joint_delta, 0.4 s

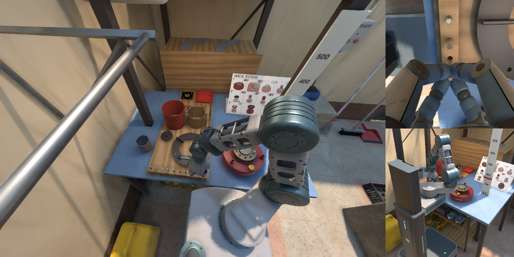R joints 45 -118 19 128 0 32 119, 267 174 92, 0 0 -100, 69 -72 0, 3, tips 0 -10 158, 11 0 158, 0 12 158, -11 0 157. Torso joints 589. Base. Head 7 53. Camera 14 173 793, 60 7 -79, 12 -99 0

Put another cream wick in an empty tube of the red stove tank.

R553554350534503618372497t500508496i487500493m500486493r511500494
